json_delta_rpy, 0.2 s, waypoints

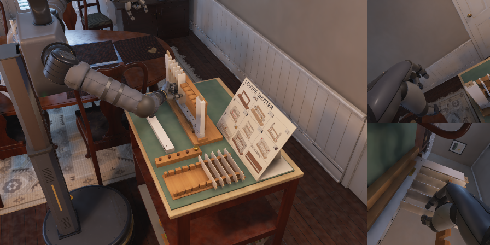R 619 4 144, 93 3 -35, -1 100 6, 6, tips 15 32 124, 15 62 126, 7 44 69, -10 41 63, -22 40 57. L 518 285 493, 35 2 -94, -94 -5 -35, 43, tips 15 -7 124, 15 -86 125, 6 -43 74, -10 -40 66, -22 -39 59. Base. Camera 47 -1435 1191, 30 72 -63, 92 -39 -1

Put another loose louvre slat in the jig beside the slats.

{"right": {"position": {"x": -16.9, "y": 0.8, "z": 0.8}, "grip": 0.07, "thumb": {"thumb_x": 0.1, "thumb_y": -0.2, "thumb_z": 0.0}, "index": {"index_x": -0.1, "index_y": -0.8, "index_z": 0.0}, "middle": {"middle_x": -0.8, "middle_y": 0.0, "middle_z": 1.5}, "ring": {"ring_x": 0.0, "ring_y": -0.2, "ring_z": 1.5}, "little": {"little_x": 0.1, "little_y": 0.4, "little_z": 0.1}}, "left": {"position": {"x": -0.3, "y": -0.2, "z": 0.1}, "thumb": {"thumb_x": 0.0, "thumb_y": -0.1, "thumb_z": 0.0}, "index": {"index_x": -0.5, "index_y": 0.1, "index_z": 0.0}, "middle": {"middle_x": 0.0, "middle_y": -0.1, "middle_z": -0.4}, "ring": {"ring_x": 0.0, "ring_y": 0.0, "ring_z": 0.1}, "little": {"little_x": 0.2, "little_y": 0.0, "little_z": 0.0}}}
